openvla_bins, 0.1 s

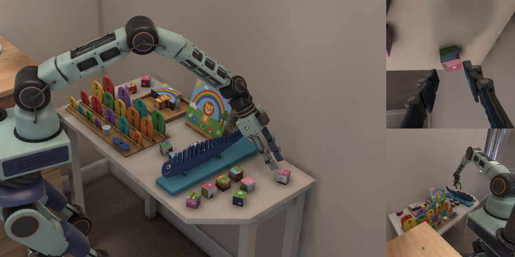R 268 102 2082, 51 83 23, 45 -48 75, 44. Base. Camera 1312, 1 -83 -55

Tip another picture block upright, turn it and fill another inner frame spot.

129 129 128 128 128 128 81 128 128 128
